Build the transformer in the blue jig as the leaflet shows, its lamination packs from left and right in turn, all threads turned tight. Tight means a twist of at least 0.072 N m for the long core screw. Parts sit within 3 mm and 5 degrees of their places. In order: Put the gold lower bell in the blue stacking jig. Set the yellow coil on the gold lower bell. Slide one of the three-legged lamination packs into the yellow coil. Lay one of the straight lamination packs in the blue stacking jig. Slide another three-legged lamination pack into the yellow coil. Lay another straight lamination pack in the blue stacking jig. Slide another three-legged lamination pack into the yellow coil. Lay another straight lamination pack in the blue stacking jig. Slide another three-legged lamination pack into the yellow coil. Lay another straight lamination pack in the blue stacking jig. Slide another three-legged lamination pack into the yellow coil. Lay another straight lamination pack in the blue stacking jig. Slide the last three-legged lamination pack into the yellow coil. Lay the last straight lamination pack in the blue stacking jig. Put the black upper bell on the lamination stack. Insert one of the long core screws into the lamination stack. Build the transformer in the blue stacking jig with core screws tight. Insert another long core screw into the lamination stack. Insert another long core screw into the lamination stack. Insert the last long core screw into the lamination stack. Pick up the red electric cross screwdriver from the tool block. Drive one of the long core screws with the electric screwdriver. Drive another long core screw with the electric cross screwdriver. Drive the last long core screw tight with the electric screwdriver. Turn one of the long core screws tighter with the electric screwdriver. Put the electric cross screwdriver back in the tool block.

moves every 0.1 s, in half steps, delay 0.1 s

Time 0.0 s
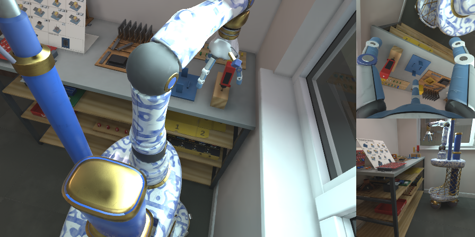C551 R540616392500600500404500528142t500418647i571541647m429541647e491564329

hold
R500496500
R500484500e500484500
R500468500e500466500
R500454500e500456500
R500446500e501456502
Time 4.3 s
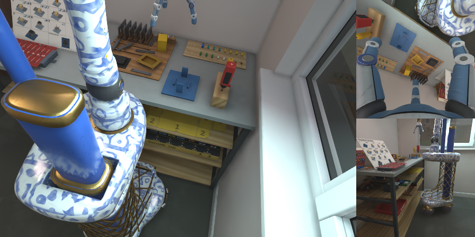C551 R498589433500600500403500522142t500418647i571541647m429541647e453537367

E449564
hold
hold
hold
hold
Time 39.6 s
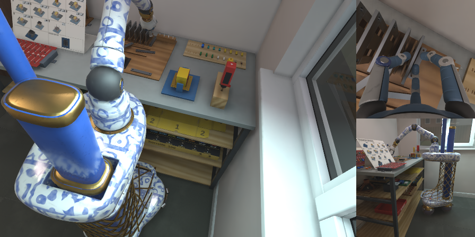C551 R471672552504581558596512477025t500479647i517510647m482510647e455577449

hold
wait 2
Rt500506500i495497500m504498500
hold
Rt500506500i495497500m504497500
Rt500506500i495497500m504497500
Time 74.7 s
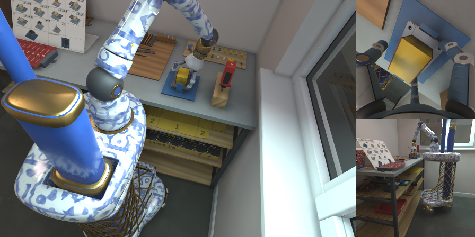C551 R522676458472596506593529479115t500429647i556529648m444528648e488562425

Ri510505498m490506498
Ri512506497m491504498
Ri504503499m497503500
R500500500i499502500m501502500
Ri495501500m504502500
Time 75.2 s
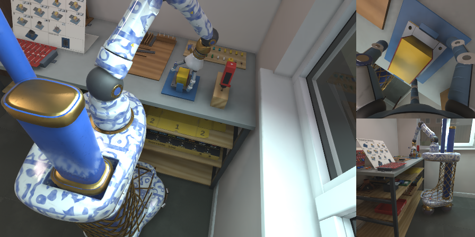C551 R522677458471596506593529479132t500429647i567536646m434535647e488562425

hold
hold
R500482500t500504500i496498500m504499500
R500462500t500510500i491496500m508496500
R500442500t500510500i489494500m510494500
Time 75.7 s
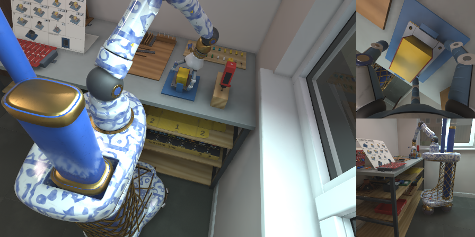C551 R522673458471596506593529479120t500434647i560534647m441534647e487560424

R496432505t500507500i489494500m510494500
R487438523503502498500t500504500i489494500m510494500
R474454544507502496500t500504500i489494500m510494500
R455474570511502495500t500505500i489494500m510494500
R441488592514504493500t500507500i490494500m510494500
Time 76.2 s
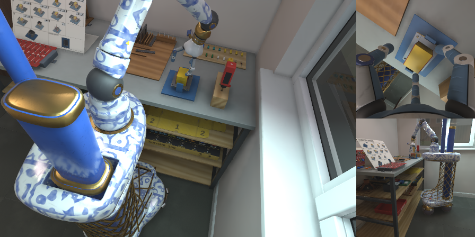C551 R517660466474596511594528479089t500443647i543525646m456525647e479554420

R431496603518506491500t500508500i490494500m510494500
R429500607519506490500t500509500i490494500m511494500
R429502607519504490500t500509500i490494500m511494500
R429502607518504491500t500512500i490494500m511494500
R429502607518504491500t500512500i490494500m511494500
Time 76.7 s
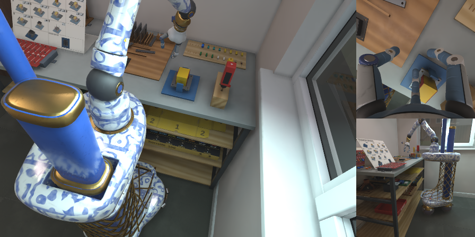C551 R502660491482595525595523479059t500456647i529517647m470517647e471553424

R429504610519504490500t500512500i490494500m510494500e457516533
R432504607519506490500t500512500i496497500m505497500
R430502608521506491500t500512500i496498500m504498500
R430502608521504491500t500503499i495497498m505497498
R429502610521504488500t500509496i484491493m516491493
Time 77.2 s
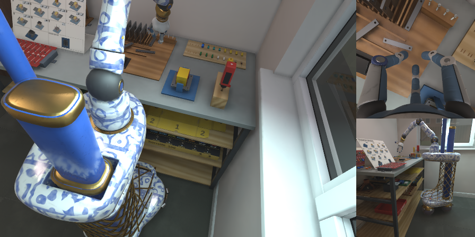C551 R482660523492591541596518478029t500475646i519511646m482511647e459559434

R429504610521506488500t500504500i499500500m500499500
R429504607519506490500t500507498i494497497m506496497
R438506598518504491500t500497502i507504503m493504503
R445508587516504492500t500499501
R461512561513502494500
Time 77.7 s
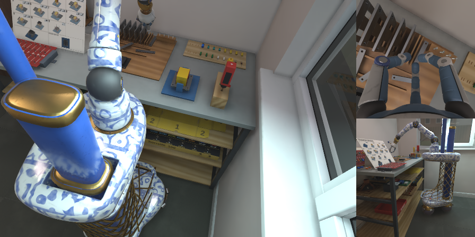C551 R466661549502584554596513476022t500478646i515509645m485508645e445571445

R475516538508502494500m497502501
R490512518
hold
R503500501503500501500
hold
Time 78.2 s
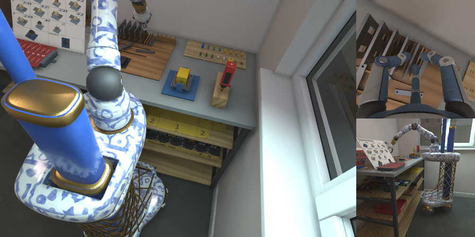C551 R462663554504582557596512476025t500479646i517510646m482510646e442576448

hold
R499512498
R499526498
R499534498
R500534500502498499500
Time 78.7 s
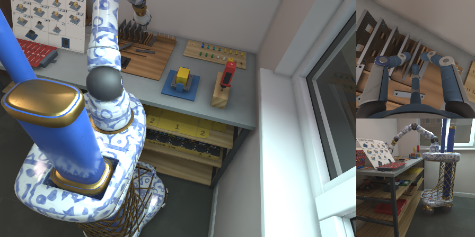C551 R462668554504582558596512476025t500479646i517510646m482510646e443577449

R501530497
R502522499
R500512500
hold
hold
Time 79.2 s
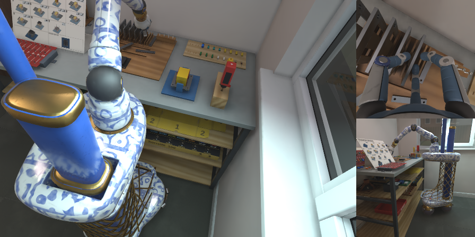C551 R462673554504581558597512477025t500479646i517510646m482510646e445579450

hold
Rt500504500i497498500m504498500
hold
Rt500504500i497498500m504498500
Rt500504500i497498500m504498500
Rt500504500i497498500m504498500
Rt500504500i496498500m504497500
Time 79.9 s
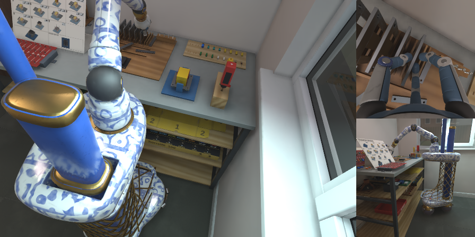C551 R462673554504581558597512477015t500485646i514508646m487508647e445579450

Rt500499500i496498500m504497500
Ri496498500m505497499
Ri496498500m505497499
Ri496498500m505497499
Ri496498500m504497500
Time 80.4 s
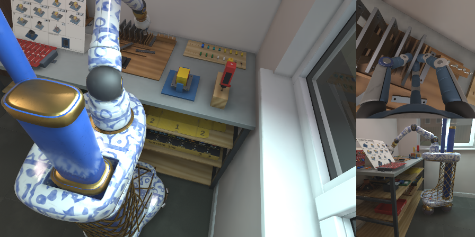C551 R462673554504581558597512477008t500484647i508505646m492505647e445579450

Ri496497500m504497500
Rt500506498i493496496m507495496
Rt500516492i482490486m518489485
Rt500524486i472484475m528484474
Rt500525484i471484473m529483472
R499498498t500525485m529483473
hold
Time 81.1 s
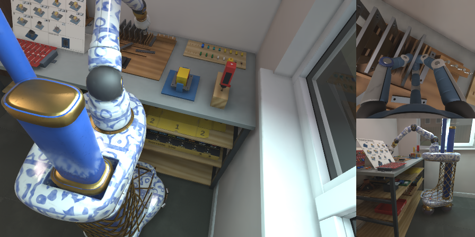C551 R463673554504581558597512477001t500486646i505503646m495503646e445579450

hold
hold
R499482498
R500462500
R498432501
R499410498
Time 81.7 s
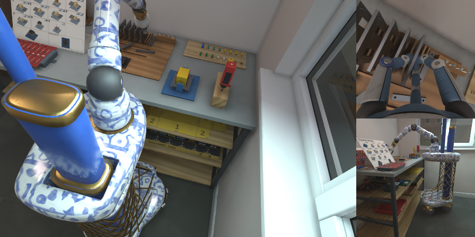C551 R462668554504581558597512477001t500487645i505503646m495504646e443576448

R503406491499500498500
R512414478497502492500
R523442456493504483500
R532468436490506473500
R540486419488506467500
